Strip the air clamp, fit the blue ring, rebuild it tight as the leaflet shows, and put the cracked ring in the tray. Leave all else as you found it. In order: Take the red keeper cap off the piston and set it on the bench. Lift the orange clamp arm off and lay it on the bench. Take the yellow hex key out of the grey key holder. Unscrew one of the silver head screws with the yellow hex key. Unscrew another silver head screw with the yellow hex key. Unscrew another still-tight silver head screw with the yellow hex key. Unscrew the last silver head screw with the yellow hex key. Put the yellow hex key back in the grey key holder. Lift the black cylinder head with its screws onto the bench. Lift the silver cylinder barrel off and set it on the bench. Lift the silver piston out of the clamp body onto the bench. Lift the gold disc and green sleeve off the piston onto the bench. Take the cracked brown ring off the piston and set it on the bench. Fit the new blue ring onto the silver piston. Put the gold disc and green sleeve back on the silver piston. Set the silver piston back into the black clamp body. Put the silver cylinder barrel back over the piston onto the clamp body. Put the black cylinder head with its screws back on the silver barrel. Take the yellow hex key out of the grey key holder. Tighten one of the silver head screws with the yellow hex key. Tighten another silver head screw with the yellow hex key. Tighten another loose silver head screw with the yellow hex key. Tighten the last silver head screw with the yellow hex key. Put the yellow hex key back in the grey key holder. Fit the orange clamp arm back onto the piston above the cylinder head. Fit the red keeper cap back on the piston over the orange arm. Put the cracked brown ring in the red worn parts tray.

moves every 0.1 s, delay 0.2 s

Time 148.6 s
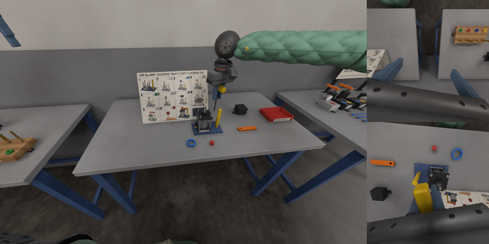C541 R546571381500600500403500474017e654516315 L352518366500600500401500511110e326485243

R547508534500541500500e508506494
R545510534501540500500e506506496
R545512534501541500500e505507498
R545513533501541500500e503507500
R545513532500540500500e501507502
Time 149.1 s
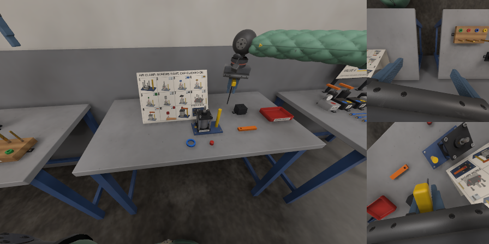C541 R570577400500600500412500547017e659518310 L351518366500600500401500511110e325485243

R545514532500540499500
R544516533501540499500
R543520532501539500500
R540524529501536500500e495512510
R532526523501529500500e494512511
